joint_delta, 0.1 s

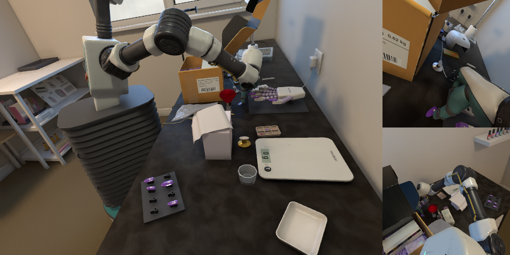R joints -29 122 85 3 41 88, 553 -379 769, -5 10 -99, 70 72 4, 62, tips 15 -6 124, 15 100 126, 6 44 74, -10 40 66, -21 39 60. Torso joints 137. Base. Camera -5 -1057 1195, 31 78 -55, 87 -46 -16

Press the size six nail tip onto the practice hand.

R506502508497495507499t500500500i500500500m500500500r500500500l501500500 B500500500
